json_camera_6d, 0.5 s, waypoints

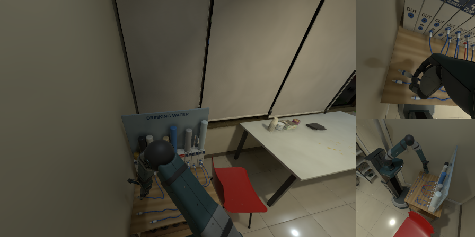R -226 519 769, -27 96 2, 22 4 97, 0, tips 18 38 106, 19 53 108, 7 45 62. Camera 1775, 0 -84 -54
{"arm": {"position": [-0.226, 0.519, 0.769], "rotation": [-0.939, -0.264, 0.223, 0.219, 0.042, 0.975], "gripper": 0.000, "thumb": [0.018, 0.038, 0.106], "index": [0.019, 0.053, 0.108], "middle": [0.007, 0.045, 0.062]}}

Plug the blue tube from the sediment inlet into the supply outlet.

{"arm": {"position": [-0.289, 0.478, 0.841], "rotation": [-0.347, -0.739, 0.578, 0.578, 0.317, 0.752], "gripper": 0.000, "thumb": [0.019, 0.051, 0.098], "index": [0.022, 0.041, 0.099], "middle": [0.007, 0.044, 0.063]}}
